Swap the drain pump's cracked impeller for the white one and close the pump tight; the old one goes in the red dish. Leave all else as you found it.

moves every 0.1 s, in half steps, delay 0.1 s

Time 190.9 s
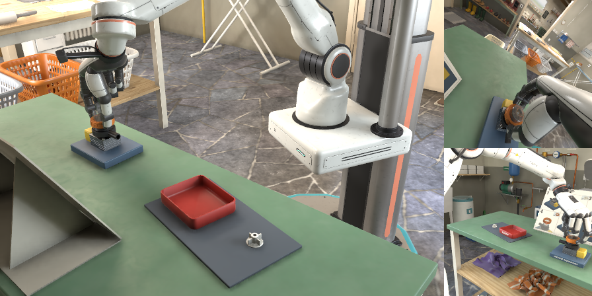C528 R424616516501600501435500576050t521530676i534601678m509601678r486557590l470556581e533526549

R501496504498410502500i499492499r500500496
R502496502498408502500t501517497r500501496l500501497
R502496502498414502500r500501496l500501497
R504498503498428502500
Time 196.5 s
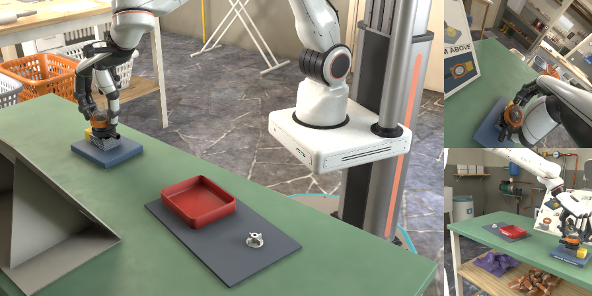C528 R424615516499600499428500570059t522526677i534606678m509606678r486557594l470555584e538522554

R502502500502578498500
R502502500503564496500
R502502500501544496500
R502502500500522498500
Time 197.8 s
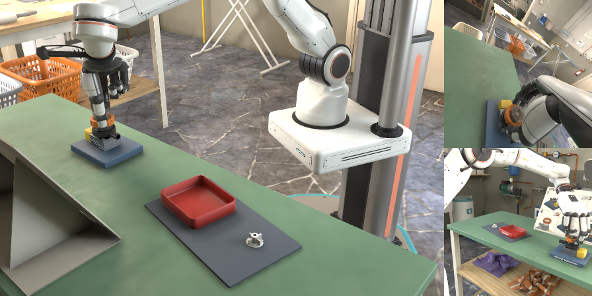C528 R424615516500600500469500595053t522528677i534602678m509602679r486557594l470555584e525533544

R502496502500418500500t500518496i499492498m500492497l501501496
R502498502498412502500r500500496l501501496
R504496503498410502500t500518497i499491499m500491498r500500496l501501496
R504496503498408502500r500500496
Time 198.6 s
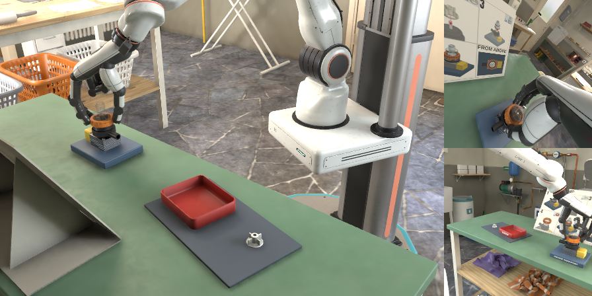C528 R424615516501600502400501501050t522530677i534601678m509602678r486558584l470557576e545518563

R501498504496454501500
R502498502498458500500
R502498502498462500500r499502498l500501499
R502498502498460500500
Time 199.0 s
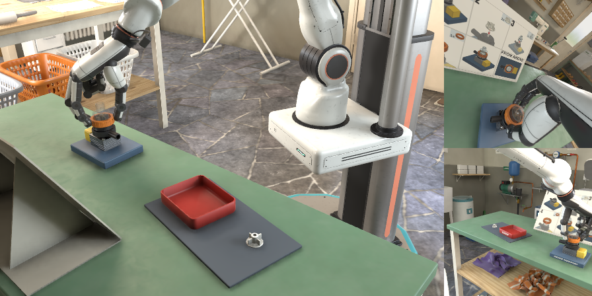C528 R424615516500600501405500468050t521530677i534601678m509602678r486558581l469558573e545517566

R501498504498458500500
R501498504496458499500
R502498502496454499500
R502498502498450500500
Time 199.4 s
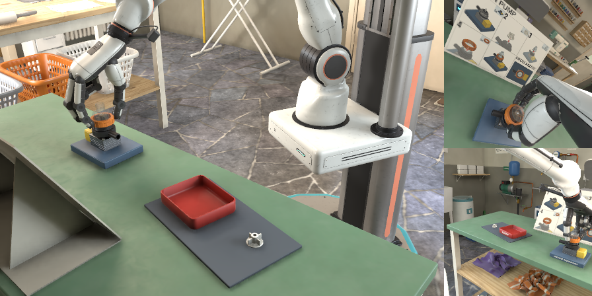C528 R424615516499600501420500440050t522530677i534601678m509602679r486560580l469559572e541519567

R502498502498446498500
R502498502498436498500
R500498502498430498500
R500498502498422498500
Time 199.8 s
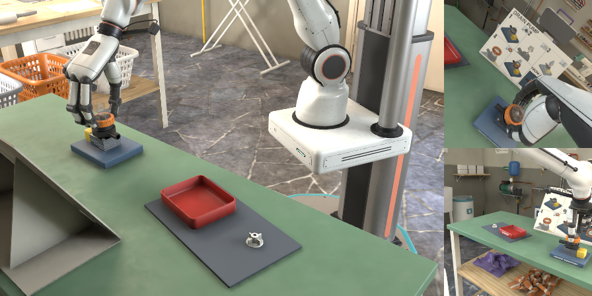C528 R424615516499600501454500411050t522530677i534601678m509602679r486560580l469559572e531523567

R500498502498416498500
R500498502499416496500
R500498502499416496500
R500498502501424496500
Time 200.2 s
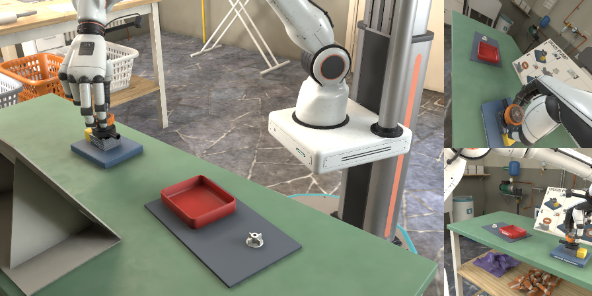C528 R424615516498600500515500401050t522530677i534601678m509602679r486560580l469559572e513536565

R500498502501442496500
R500498502501462496500
R500498502501482496500
hold
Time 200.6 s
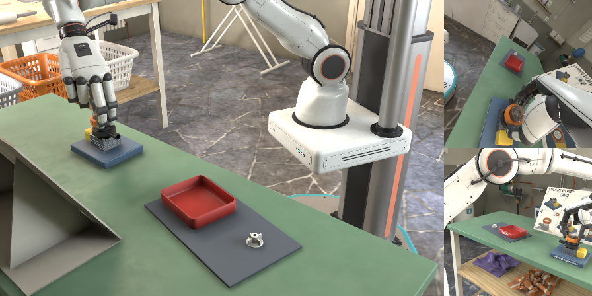C528 R424615516499600499551500414050t522530677i534602678m509602679r486560580l469559572e504546562

hold
Rt500513498i499493499m499492498r500501499
R502498502500502500500t500505499i500497499m500497499
R502498502500506500500t500499500i500501500m500501500r500499500
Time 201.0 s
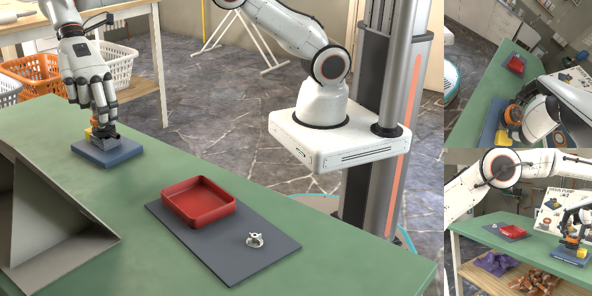C528 R424615516500600500551500414050t522530677i534602678m509602679r486560579l469559572e504547562

R500498502500516500500t500499500r500499500
R502498500500540500500t500498500i500502500m500501500
R502496500500562500500t500498500i500502500m500502500
R504494503500576502500t500496500i500504500m500503500
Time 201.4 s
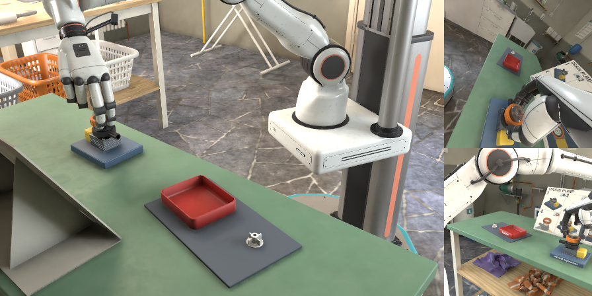C528 R423615516501600500531500405054t522528677i534604678m509604679r486559580l469559572e511538565

R504496503499582504500i500503500m500503500
R504496503499584504500t500499500i500501500r500500504l500499502
R504496501499582504500t500501500m500500499r500499505l501497507
R502496500499578504500r500498511l501498505
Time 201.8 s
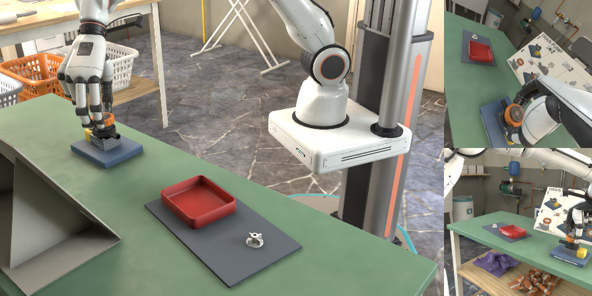C528 R423615516502600501479501402061t521525677i534607678m509607679r486559580l469559573e524528567

R504496501499570504500l502497505
R504496501499562504500t500501500r500499506l501498504
R504496501501556504500r500500503l501498504
R502496498501552504500r500500503
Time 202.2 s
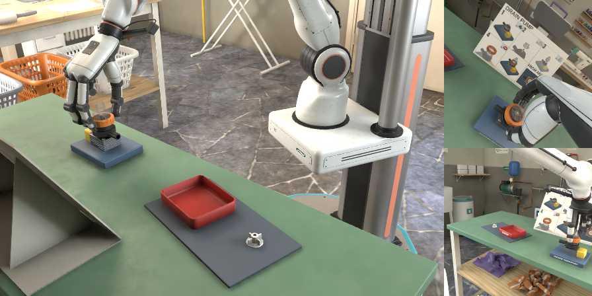C528 R424615516502600499427501431059t522526677i534607678m509606678r486557591l470555581e540519567

R502496498501546504500l500500502
R502496500502542502500l500501502
R502496500502540502500
R502498500502538500500
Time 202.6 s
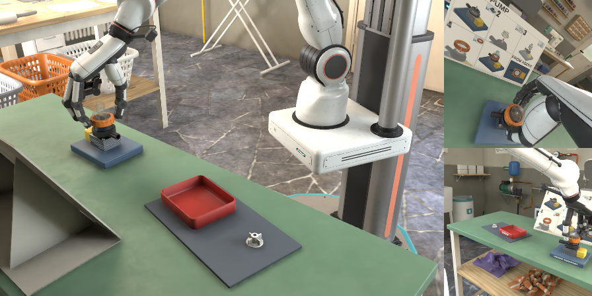C528 R423615516501600499408500460058t522527677i534607678m509606678r486557594l470555584e545517566

R504498499502540500500
R502498498502544500500
R502496500502548500500
R502496502504552501500
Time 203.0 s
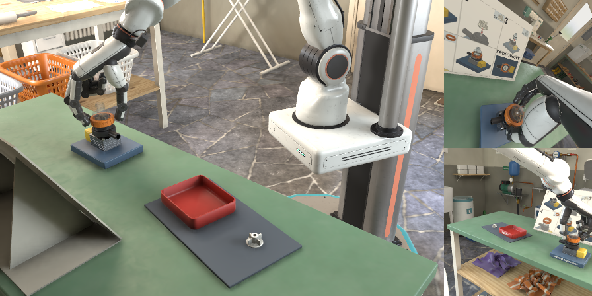C528 R424615516501600499400501491058t522527677i534607678m509606678r486557594l470555584e546517564

R502498500504566501500
R500498500502576500500
R500498500502586500500
R500498500504590501500
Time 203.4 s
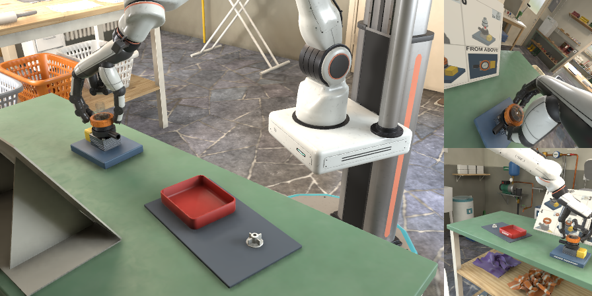C528 R424614516500600498409501541058t522527677i534606678m509606678r486557594l470555584e541520557

R500498500504588499500
R500500500503588496500
R502500500503578496500
R502502500502564498500
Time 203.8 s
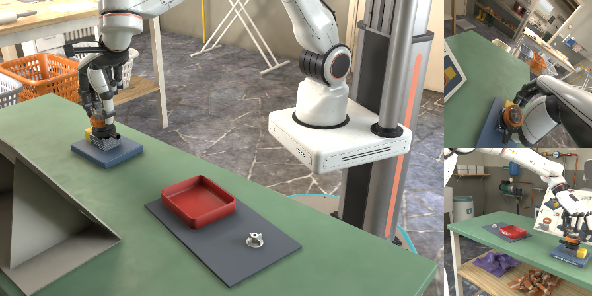C528 R423614516499600499454501589058t521526677i534606678m509606678r486557594l470555584e527531545

R502500500502544498500
R502500500501522496500
hold
R502500502
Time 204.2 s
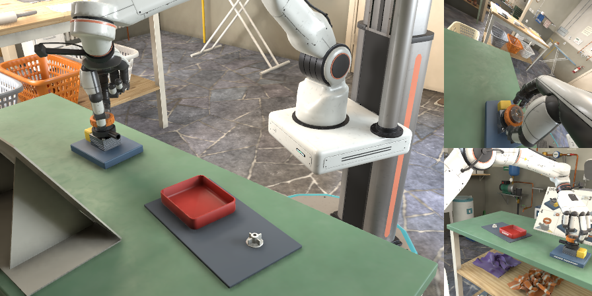C528 R424614516500600500480500598058t521527677i534606678m509606678r486557594l470555584e521537542

hold
hold
Rt500502500i499497500m500498500
R502498502500498500500t500506500i499494500m500495500
R502498502500492502500i500494500
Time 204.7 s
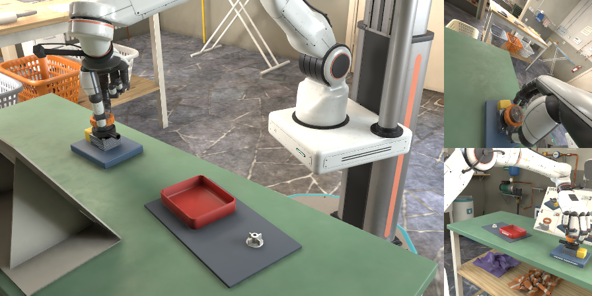C528 R424614516500600500480500598056t521527677i534605678m509605678r486557594l470555584e521537542

R502498502500484502500t500500499i500494500m500495500
R502496502500458500500t500503499i500497499m500499499
R502498502500432500500t500510498i499495499m500497499r500500497l500501498
R502496500500418502500t501518497i499494498m500495498r500500496l501501496
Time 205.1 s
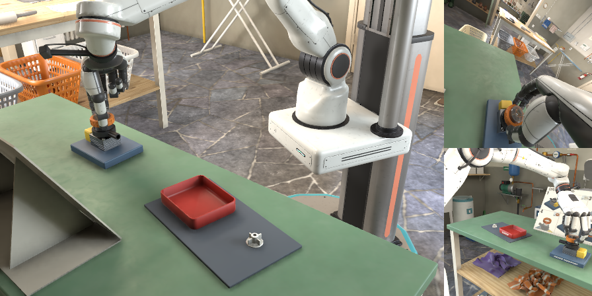C528 R423615516501600500457500590052t522528676i534601678m509601678r486557594l470555584e529530546

R502496500500414502500t501519497i499492499m500494499r500500496
R502496502498412502500i499492498r500500496l501501496
R501496504498414502500i499491498m500494498r500500496l501501497
R502496502498414502500r500500496l500501497
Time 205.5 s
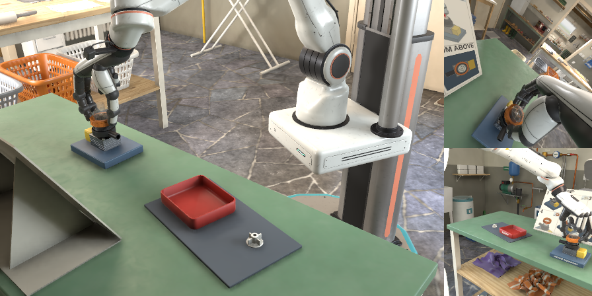C528 R424614516501600501415500553050t522530676i534602678m509601678r486557589l470556580e539522555

R504496503498424502500r500501496l500501497
R504496503496436501500
R502496502496448501500t500516497r499501496l500501497
R502496502498454502500
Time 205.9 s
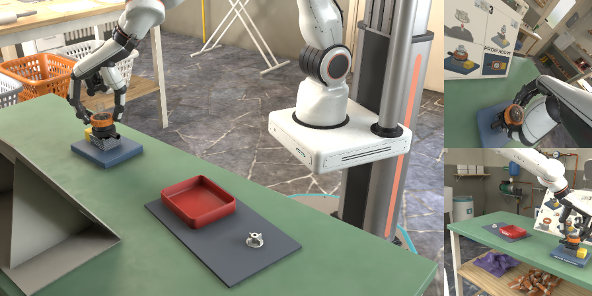C528 R424614516501600501400501498050t522531676i534602678m509602677r486558585l470558576e546518563

R502496502498456502500m500493498r499501497l500501497
R502498502496458501500
R502496502496460499500r500502498
R502496502498458500500
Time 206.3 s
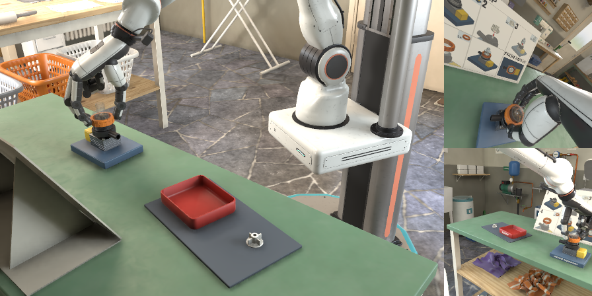C528 R424614516500600501408500461050t522531676i534602678m509602677r486559581l469559573e545517566

R500498502498456500500
R500496502498454500500r500502499
R500496502496452499500
R500496500496452499500
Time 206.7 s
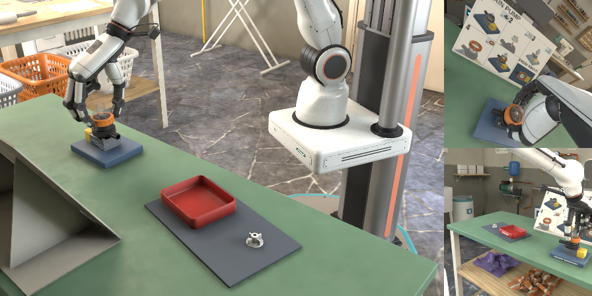C528 R424614516499600501426500433050t522531676i534602678m509602677r486561580l469559572e540519567

R502498500498458500500
R502496502498466498500
R502494502498470498500
R500492500498478498500
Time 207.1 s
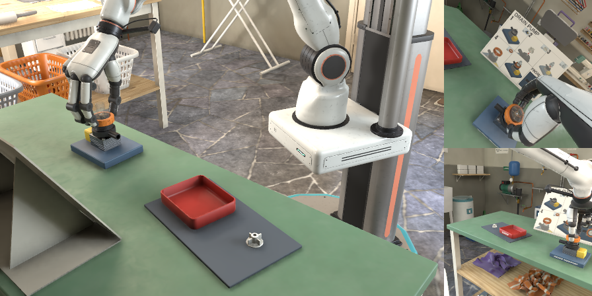C528 R424614516499600501449500414050t522531676i534602678m509602677r486561580l469559572e533522568

R500492500498488500500
R502494502
R502496502498498498500
hold
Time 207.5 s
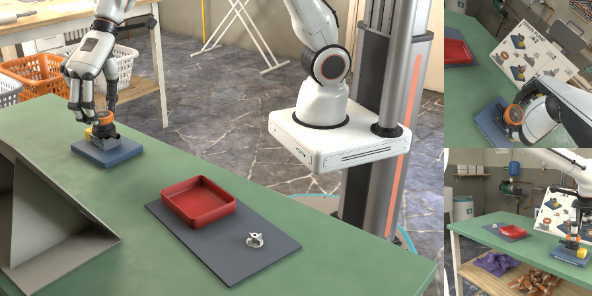C528 R423613516499600500456500410050t522531676i534602678m509602677r486561580l469559572e532523568

R502500500500500500500
hold
hold
R502472500
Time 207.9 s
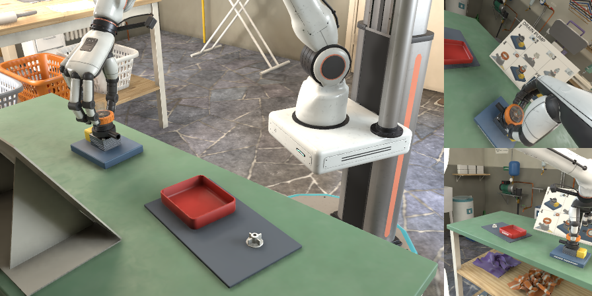C528 R424613516500600500457500410050t522531676i534602678m509602677r486561580l469559572e532523568

R505446497
R510434488500506500500
R517444475500514500500
R526460458500522500500
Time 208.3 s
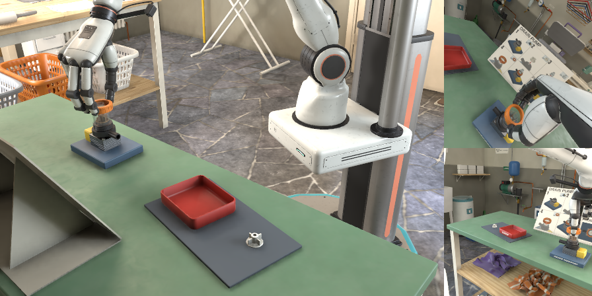C528 R425602514500600500454500411050t521531676i534602678m509602677r486561580l469559572e537520568

R534482445502528500500
R538500436500532500500
R538510438500532502500
R537522442500532502500
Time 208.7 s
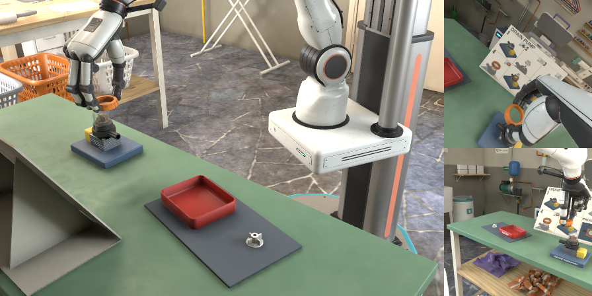C528 R432600502501600500435500424050t521531676i534602678m509602677r486561580l469559572e546517565

R534534445500534500500
R532544449500534500500
R529546452500532502500
R528546458500528502500
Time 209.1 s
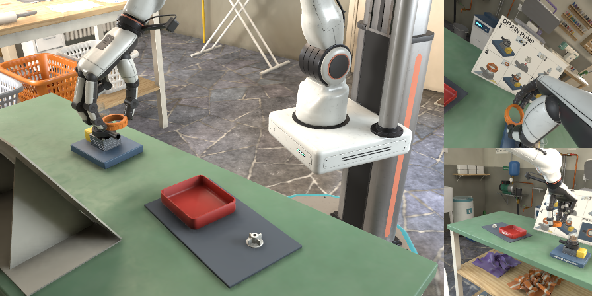C528 R439608490501600500418501443050t521531676i534602678m509602677r486561580l469559572e550516562

R528548458500528502500
R525548460500530502500
R525548460500530500500
R525550460502530500500
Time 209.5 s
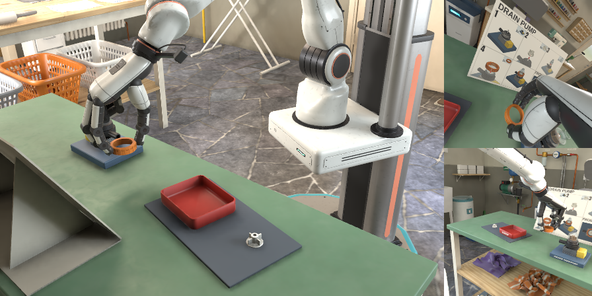C528 R445619480500600499407500463050t521531676i534602678m509602677r486561580l469559572e549518557

R523550461502528502500
R517550473500520502500
R511546486500512500500
R505538497
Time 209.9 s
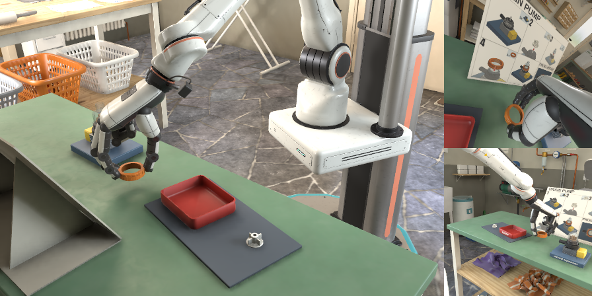C528 R449630473500600500402500480050t521531676i534602678m509602677r486561580l469559572e546520550

R502530500t502515497
R502516502
hold
hold
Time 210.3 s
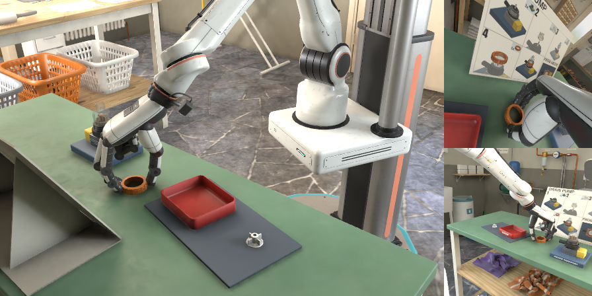C528 R449636473500600500402500481050t522531676i534602678m509602677r486561580l469559572e545521548

hold
Rt501508499i499495499m500496499
Rt499500500i500499500m500499500
Rt500499500i500501500m500501500
Rt500499500i500502500m500502500
Rt500499500i500503500m500503500
Rt500498500i500503500m500503500
Rt500497500
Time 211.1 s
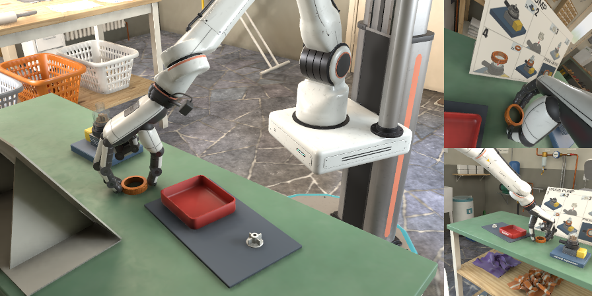C528 R449635473500600500402500481055t522529677i534605678m509605677r486561580l469559572e545521548

Rt500496500
hold
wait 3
R502486502
R502464502r501500500l499500500
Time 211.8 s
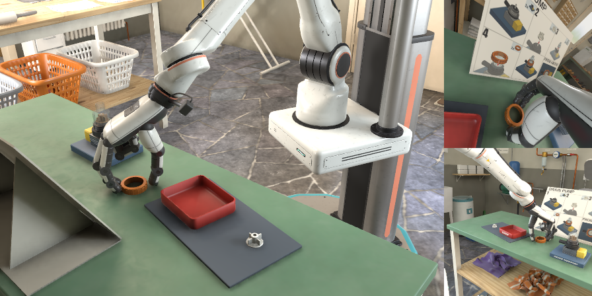C528 R449635473500600500402500481060t521525677i534606678m509606677r486561580l469559572e545521548

R502450502r501497504l500498504
R502454502t500501500m500501500r500496505
R500468500r499497509l501498508
R500484500i500501500r499500506l501499506
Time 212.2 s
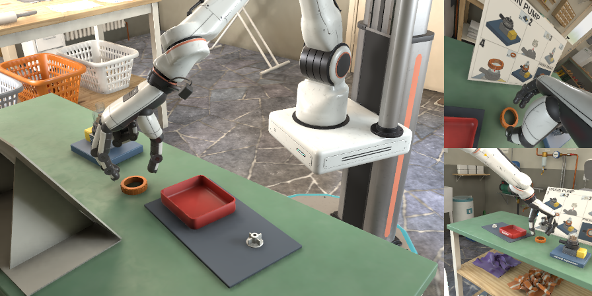C528 R449626473500600500402500481060t521525677i534606678m509607677r486557585l469557577e548520551

Rr500500504
Rr500500503l501500502
Rr500500503l500500502
Rr500500503l500500503
Rr500500503
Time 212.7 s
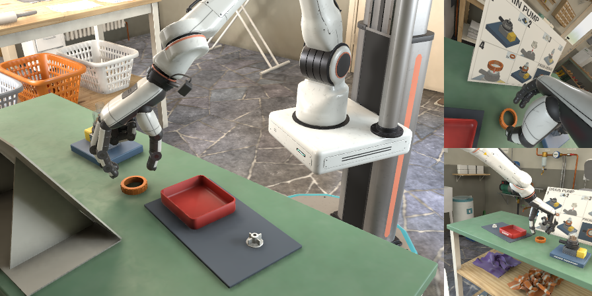C528 R449625473500600500402500481060t522526677i534607678m509607677r486558591l469556582e548519551

hold
Rl501499501
Rt500499501i499502501m500499500
Rt499490502i497512503m499487495
Rt500476502i494525502m498465471
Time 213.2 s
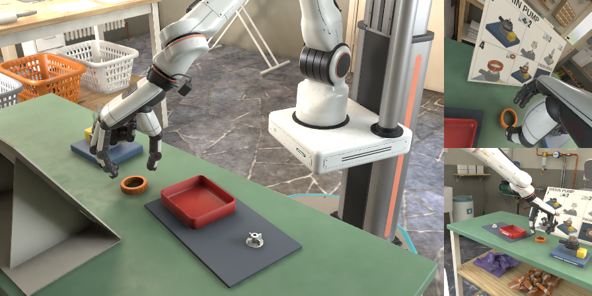C528 R449626473500600500402500481061t521525677i534609679m509606677r486557594l470555585e548519551

Rt501469500i491533498m499457442
Rt501470497i492525497m501472444
Rt500481496i494516496
Ri497506498m501498488
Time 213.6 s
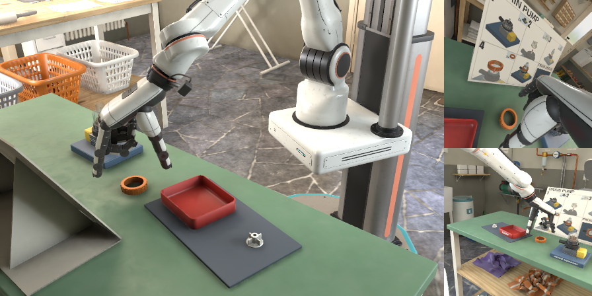C528 R449626473500600500402500481095t522487676i523646677m508562614r486557594l470555585e548519551

Rm500500492
Rm500500493
R499488508496506501500t500510502i500494502
R497472516491516504500t500516502i500489502
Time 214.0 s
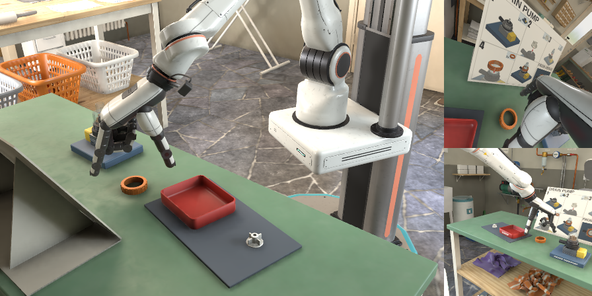C528 R449625473500600500402500481099t521484675i522648676m509562606r486557594l470555585e548519551

R498456522486526508500t500516501i500488501
R497448526484534511500t499511500i499489500
R495444528482538511500t499510499i499490499
R495442528482538511500t500511500i500488500
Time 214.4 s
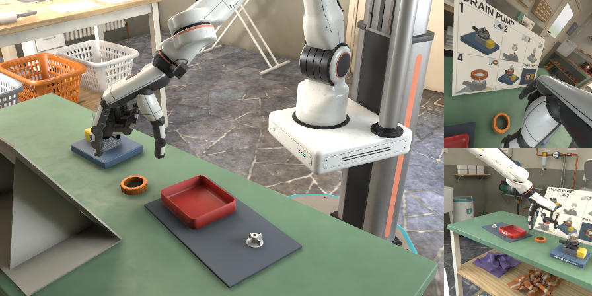C528 R447615477491599488401492507070t521505677i521631678m509561605r486557594l470555585e554516557

R494444531482538511500t500512500i500488500
R492454535484538511500t500512500i500487500
R489462541484538511500t500510500i500488500
R488472545484538509500t500509500i500488500
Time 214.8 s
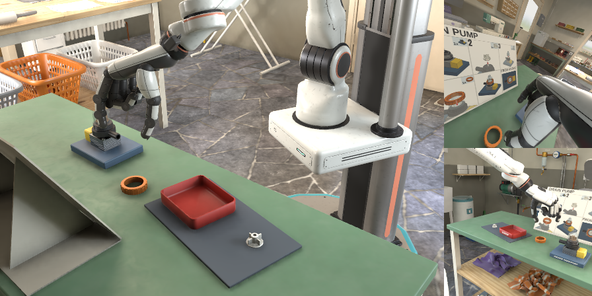C528 R445604484478595478408487536047t521519677i521615678m509561605r486557594l470555585e559515561

R485480552482538509500t500509500i500488500
R482486556482538511500t500509500i500488500
R481490562484540511500t500509500i500489500
R483494562484540511500t500509500i500495500
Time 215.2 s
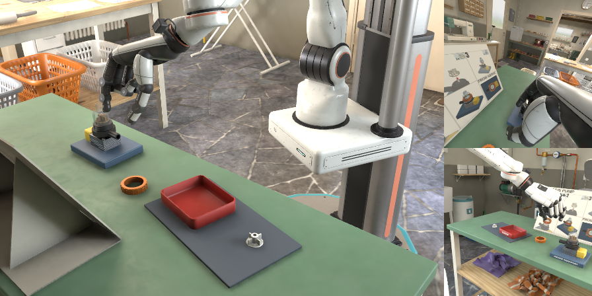C528 R441600494466590473421487560031t521529677i522602678m509561605r486557594l470555585e561514564

R482494558484538511500t500504500i500496500
R481494560482538511500t500504500
R482494558482538511500t501501499i500496499l500500499
R482492558484538511500t501507498i501491498m500501497r500500497l500501497
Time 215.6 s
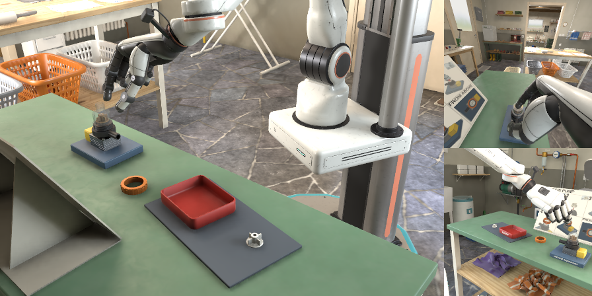C528 R436599506451583473442492581023t521535677i522597678m509561605r486557594l470555585e561514565

R480498553486536510500t500501500i500498500m500501500r499500500l500501500
R475508546486534510500t500506499i500495499m500500499r500500498l500500499
R474522532488526508500t501510498i501492498m500500496r500500496l501501496
R476532512495512503500t500498501i499503501m500500502r500500501l500499501
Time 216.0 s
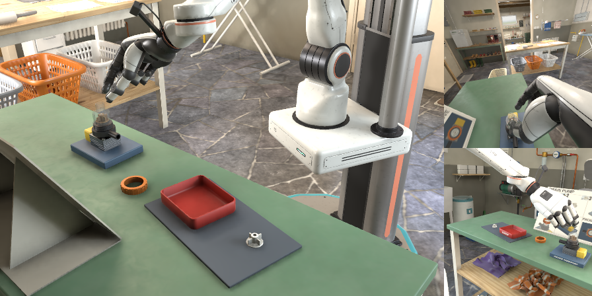C528 R429600518438575478466500594012t522543675i523590676m509562602r486557591l470556582e557515563

R480536498m500500503l500500502
R485534495m500500503r500500503
R490522498m500500501r500500501l501500501
R496508499
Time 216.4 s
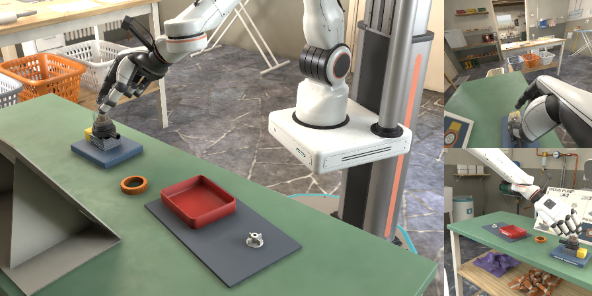C528 R425607517438575479468500595020t521537677i522596678m509562605r486557593l470556584e552517559

hold
hold
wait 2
Rt500507500i500494500
hold
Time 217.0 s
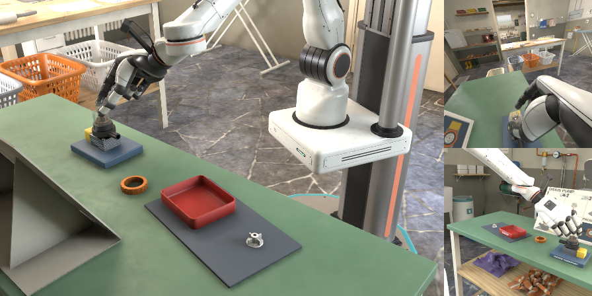C528 R425607517438575479468500595019t521538677i522595679m509561605r486557594l470555585e552517559

Ri500493500
Rt500505500i501493500
Rt500505500i501493500
Rt500505500i501493500
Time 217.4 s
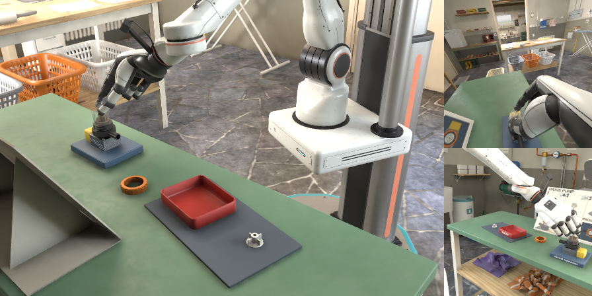C528 R425607517438575479468500595007t522546677i522586679m509561605r486557594l470555585e552517559

Rt500503499i500495499
Rt500510497i501489496m500500497r500500497l500500498
Rt501517494i502483493m500499495r500500496l501500496
Rt501520494i503481493r500500496
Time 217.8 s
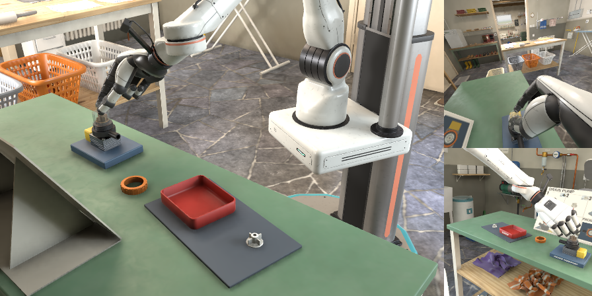C528 R425607517438575479468500595005t522547677i522585679m509561603r486557591l470556583e552517559

Ri503479493m500500495r500500496l501501496
Rm500500495r500500496l501501496
Rr500501496
Rm500500496r500501496l500501497
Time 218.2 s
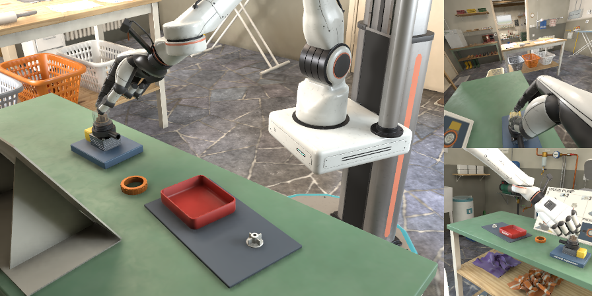C528 R425607517438575479468500595005t522547677i522585679m509561597r486557586l471557578e552517559

Rm500500496r499501496l500501497
hold
Rm500500496r499501497l500501497
hold
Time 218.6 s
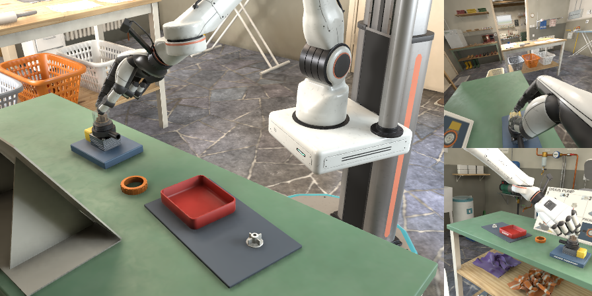C528 R425607517438575479468500595005t522547677i522585679m509561593r486558582l470558574e552517559

Rm500501497r500502498l500501498
hold
Rm500502498r500502499l500501499
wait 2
R500478500
R504458499
